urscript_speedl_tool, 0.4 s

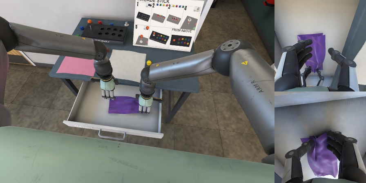R 47 749 326, -1 100 0, -15 0 -99, 34, tips 0 -26 143, 23 26 146, 0 26 146, -23 26 146. L -152 675 383, 0 100 -1, 15 1 99, 44, tips 0 32 145, 23 -30 147, 0 -30 147, -23 -31 147. Base. Head 8 60. Camera 1476, 0 87 50, 100 0 0

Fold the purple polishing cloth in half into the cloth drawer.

speedl(in_tool([0.000, 0.012, 0.001, 0.00, 0.00, 0.00]), a=5) # right
rq_move(81) # right
set_thumb([0.000, -0.071, 0.001]) # right
set_index([0.000, 0.068, 0.002]) # right
set_middle([0.000, 0.057, -0.001]) # right
set_ring([0.000, 0.058, 0.000]) # right
speedl(in_tool([0.000, 0.000, 0.000, 0.00, 0.00, 0.00]), a=5) # left
rq_move(164) # left
set_thumb([0.000, 0.000, 0.000]) # left
set_index([0.000, 0.000, 0.000]) # left
set_middle([0.000, 0.000, 0.000]) # left
set_ring([0.000, 0.000, 0.000]) # left
set_base([0.000, 0.000, 0.000])
set_head([0.00, 0.00])
